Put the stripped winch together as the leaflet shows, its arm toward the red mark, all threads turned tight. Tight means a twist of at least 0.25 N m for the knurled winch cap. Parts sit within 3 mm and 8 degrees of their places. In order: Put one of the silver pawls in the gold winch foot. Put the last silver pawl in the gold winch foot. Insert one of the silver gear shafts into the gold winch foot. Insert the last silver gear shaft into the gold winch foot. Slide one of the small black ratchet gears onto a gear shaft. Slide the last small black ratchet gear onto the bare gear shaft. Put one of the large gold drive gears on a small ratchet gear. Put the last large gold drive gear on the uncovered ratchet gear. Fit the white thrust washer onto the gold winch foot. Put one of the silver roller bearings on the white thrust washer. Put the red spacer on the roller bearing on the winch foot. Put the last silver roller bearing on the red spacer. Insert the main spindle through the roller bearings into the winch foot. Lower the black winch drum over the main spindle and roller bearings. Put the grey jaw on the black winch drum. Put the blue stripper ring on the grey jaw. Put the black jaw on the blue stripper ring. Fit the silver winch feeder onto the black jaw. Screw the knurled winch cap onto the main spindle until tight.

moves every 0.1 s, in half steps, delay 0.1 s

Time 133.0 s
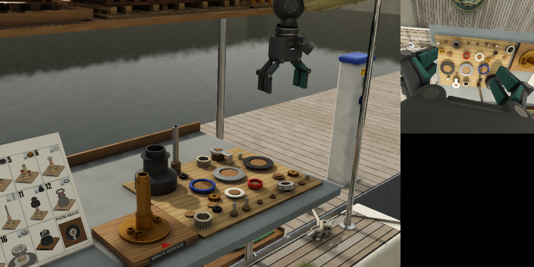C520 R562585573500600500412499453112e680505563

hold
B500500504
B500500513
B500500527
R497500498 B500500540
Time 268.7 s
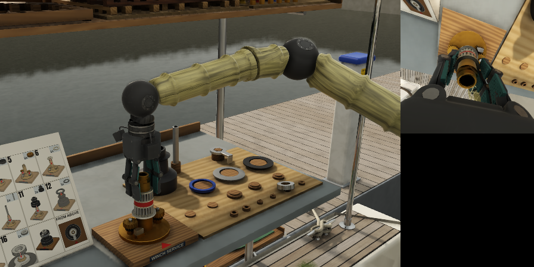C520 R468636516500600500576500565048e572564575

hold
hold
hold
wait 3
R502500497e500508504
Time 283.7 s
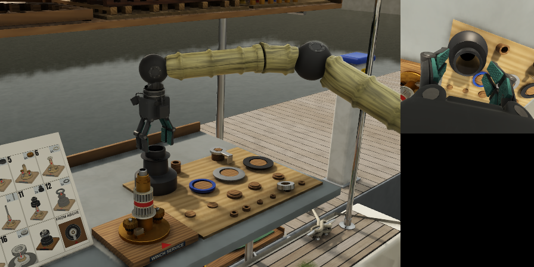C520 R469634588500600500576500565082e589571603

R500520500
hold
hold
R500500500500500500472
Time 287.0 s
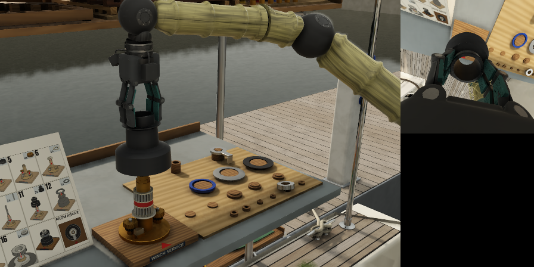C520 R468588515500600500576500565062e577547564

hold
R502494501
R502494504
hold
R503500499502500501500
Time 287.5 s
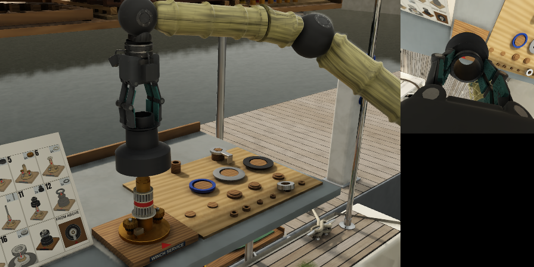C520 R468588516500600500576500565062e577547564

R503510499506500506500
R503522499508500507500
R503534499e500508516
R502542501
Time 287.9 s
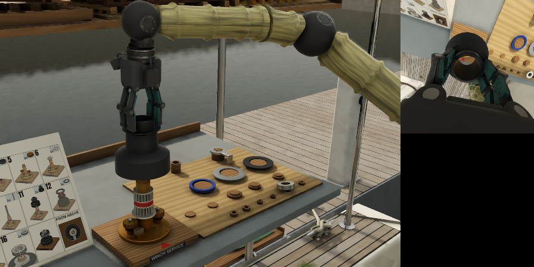C520 R468591516496600503576501565062e578546565

R499548502
R503548499
R504546498
R503546499e493520512
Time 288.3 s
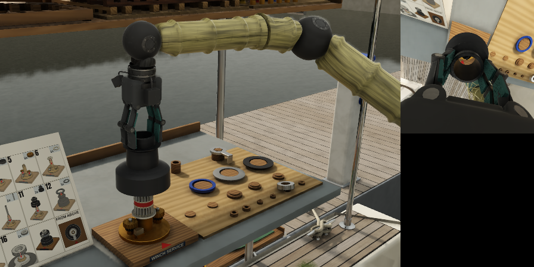C520 R468603516496600503576501565062e577549568

R500548500
R500542500
R501524498
R504514498
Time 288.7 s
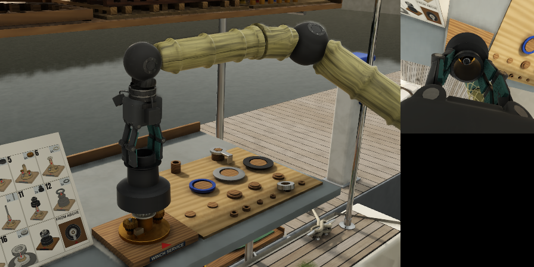C520 R468614516497600503576500565062e576553571

R503516499
R500528500
R500544500e492522509
R501550498
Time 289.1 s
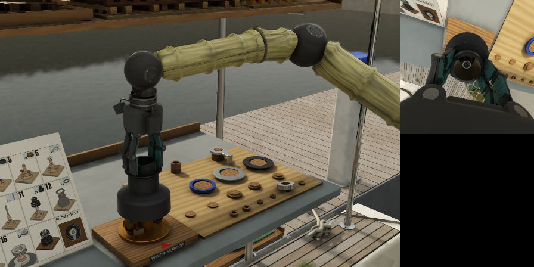C520 R468619516496600503576500565062e575555572

R503546499
R503532499
R503520499
R500508500
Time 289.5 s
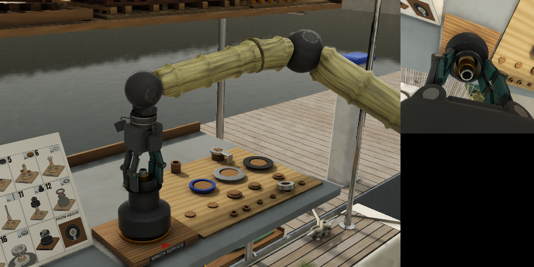C520 R468630516497600503576500565062e574559573

hold
hold
hold
R501498498500500500513
hold
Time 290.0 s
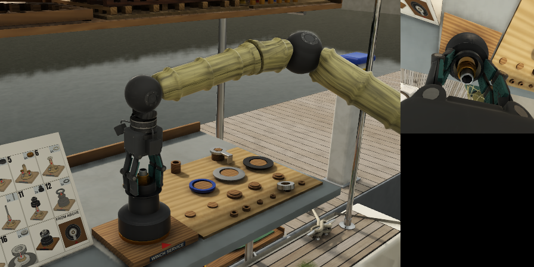C520 R468632516497600504576500565062e574560573

hold
hold
hold
hold
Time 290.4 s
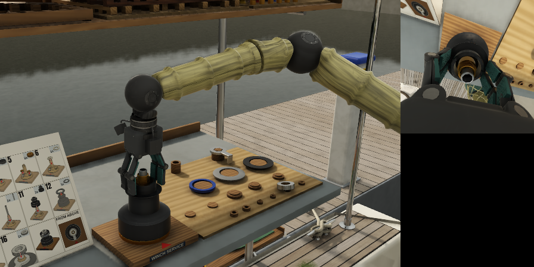C520 R468631516497600504576500565075e574559573

hold
R500488500
R502472501
R503458502e508486502
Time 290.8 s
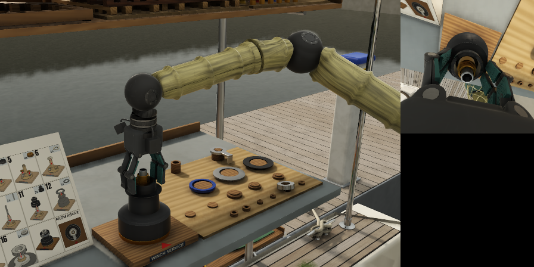C520 R468630516497600504576500565075e574559573

R507452508500500500537e512484507
R518450529e525480521
R532450549e540476539
R549450570e555474557
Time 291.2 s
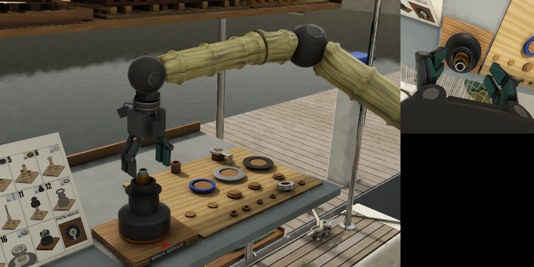C520 R471620520497600504576500565101e577555575

R560460588498500499500e566476573
R566488598e570490582
R566518601499500497500e568504586
R565546600e565518584
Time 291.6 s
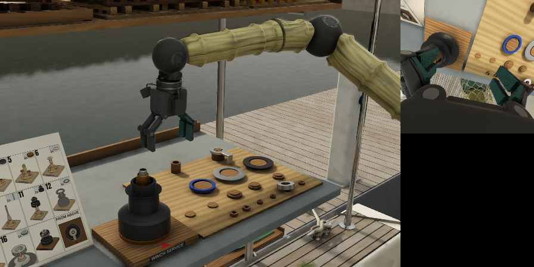C520 R484614539496600503576501565112e591551590

R562558596499500497500e564524581
R564564597e566528578
R564562597499500497500e568530574
R564564597e568534570
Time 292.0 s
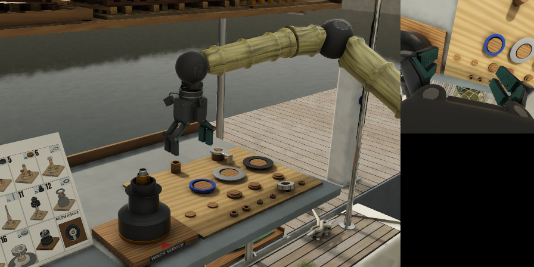C520 R498627560498600502576500565112e605555608

R561564593499502497500e568534565
R563562594e570536562
R563560594498500499500e573538558
R563562594e573540554
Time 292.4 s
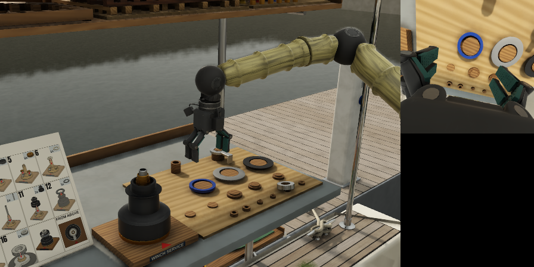C520 R512641581499600501576500565112e620563623

R561562593499500497500e570540547
R558558587e566536541
R550552578e557534533
R537544556
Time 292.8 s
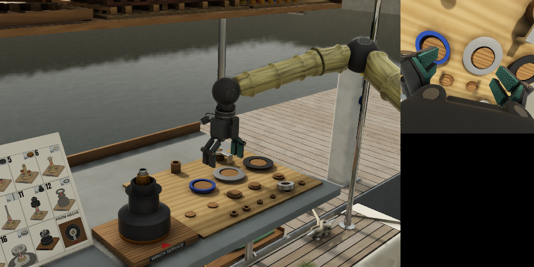C520 R525654601499600500576500565112e636572634

R524538535
R510528515
R502520504
R500508500500500500500
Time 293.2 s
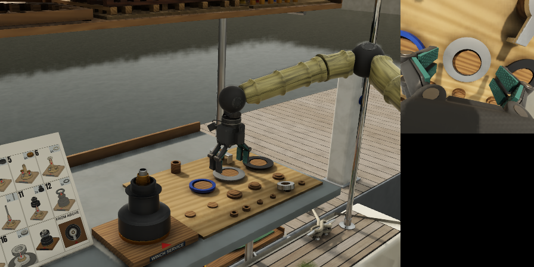C520 R529662608500600500576500565112e642576638

hold
hold
hold
R498500496
hold
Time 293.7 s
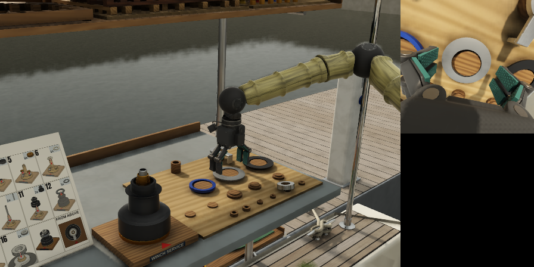C520 R529663608500600500576500565112e642577638

R497498498
R498498499
hold
hold
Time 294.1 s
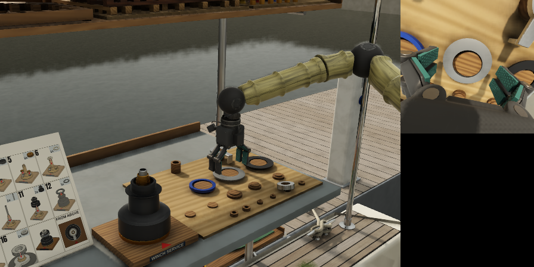C520 R529662608500600500576500565112e642577638

R501508498
R503518499
R502524501
R502524501e497516505
R501520498
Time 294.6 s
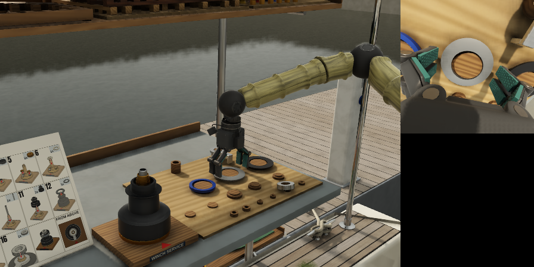C520 R529666608500600500576500565112e641578638

R501516498
hold
hold
R500498500500500500490
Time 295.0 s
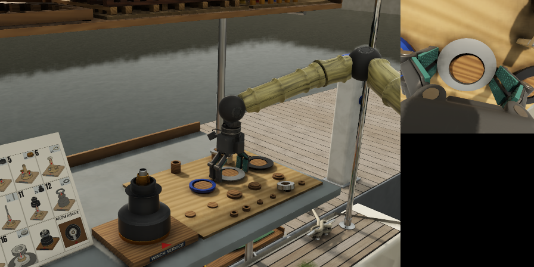C520 R529669608500600500576500565112e641580638

R500500500
hold
hold
hold
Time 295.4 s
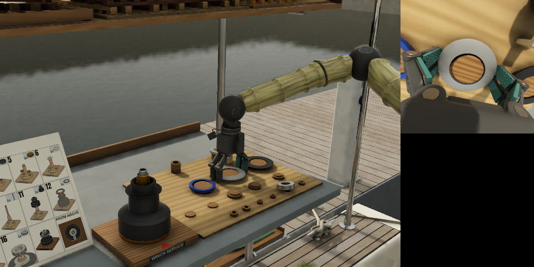C520 R529669608500600500576500565105e641580638

R500500500500500500495
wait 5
R501502498
hold
hold
hold
R498488499
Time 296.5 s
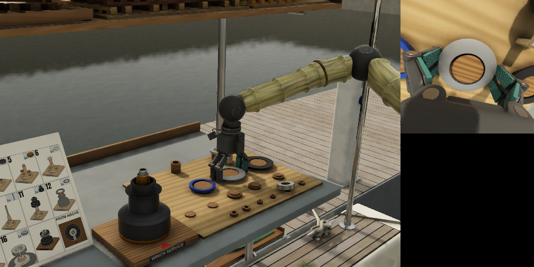C520 R529669608500600500576500565105e641580638

R499474497
R494462490
R487456479
R469450454e467478481
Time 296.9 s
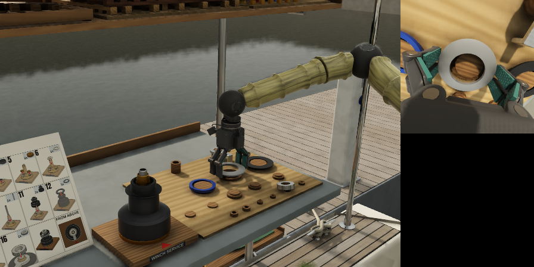C520 R529663607500600500576500565105e641577638

R453448429e447472472
R442442409e431462460
R434436399e421460452
R433436396e420462447
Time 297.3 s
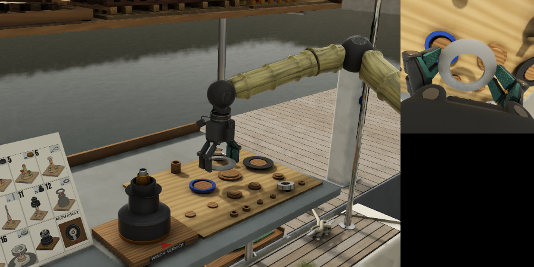C520 R518652591500600500576500565105e631571632

R433438396e422466443
R434436399e423466437
R432436398e424466432
R431436395e424468428
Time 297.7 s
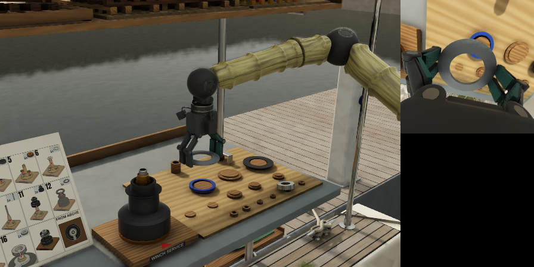C520 R503638569500600500576500565105e614563619

R433438396e426472425
R433438396e429474419
R432438398e431478416
R431446395e429484410
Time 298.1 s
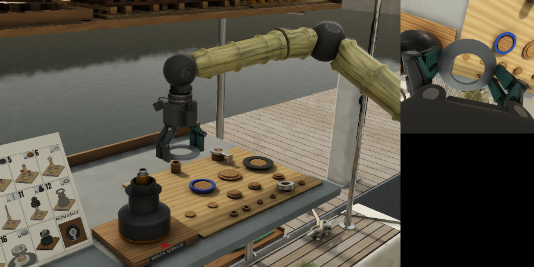C520 R488624546500600500576499565105e597556602

R432458394e430488406
R435476400e432500410
R441492410e441508419
R455506434e455512439
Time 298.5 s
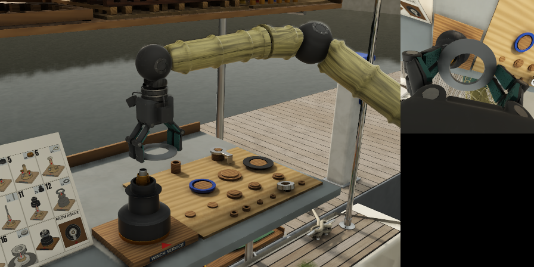C520 R474616524501600500576499565105e582554582

R470512457e469512461
R485516478
R495518493
R500512500
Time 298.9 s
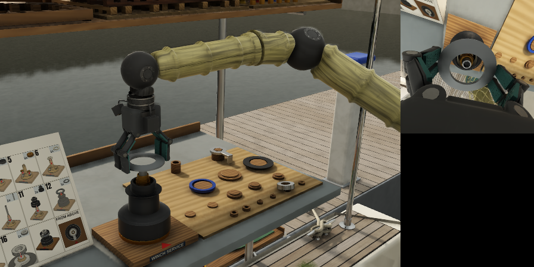C520 R468619516500600500576500565105e574557572

hold
hold
hold
hold
R501510503
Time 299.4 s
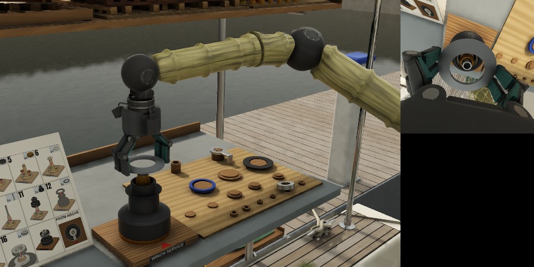C520 R468620516500600500576500565105e574557572

R501522503
R500534500
R501542498
R501536498
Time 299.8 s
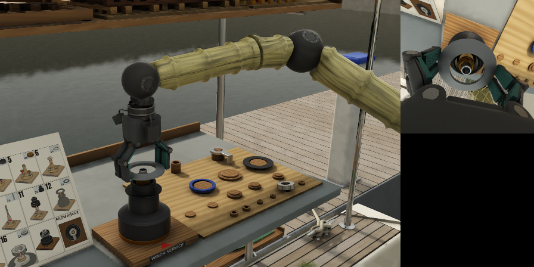C520 R468626516500600500576500565105e574559573

R500526500
R500518500
R500516500e495512504
R500520500e495512504
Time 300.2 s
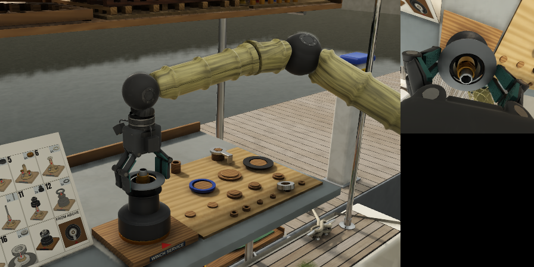C520 R468631516500600500576500565105e573561574

R500526500e495514504
R501522498
R501514498
R500504500
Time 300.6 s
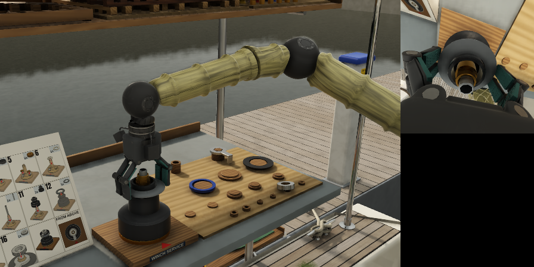C520 R468636516500600500576500565105e572564575

hold
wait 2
R501500498500500500510
hold
hold
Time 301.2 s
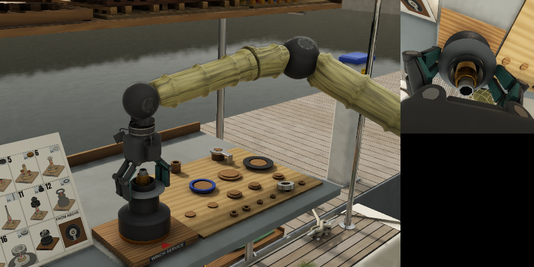C520 R468637516500600500576500565105e572564575

hold
hold
hold
R500484500
R500468500
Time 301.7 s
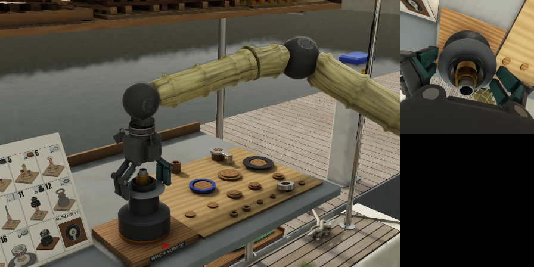C520 R468637516500600500576500565112e572564575

R502454501
R503450502
R503448506e509482501
R506446513501500498486e511484504
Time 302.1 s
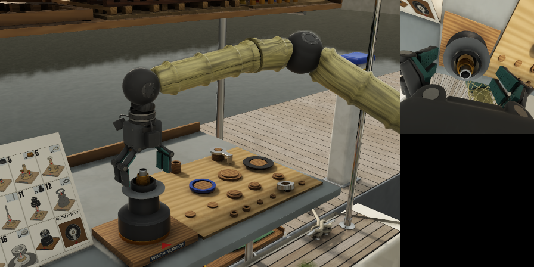C520 R469627516500600500576500565112e574560574

R516442528e521478515
R524438542
R535448560
R541470572
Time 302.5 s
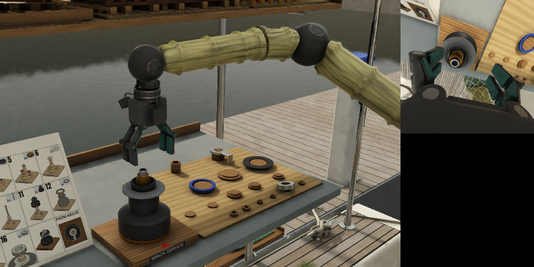C520 R472614524500600501576500565098e578555577

R547512583e550502573
R546546587e550518582
R549570591e551528583
R551578592e554532582
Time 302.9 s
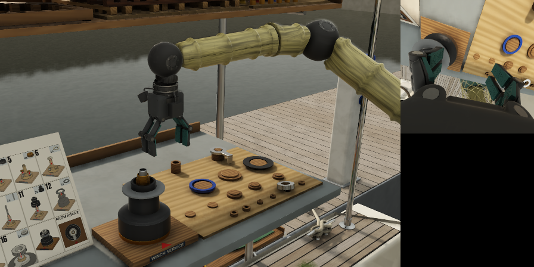C520 R482619542500600500576500565098e589554591

R554582594500500500500
R553584596
R553584596e557538570
R552580593e556542567
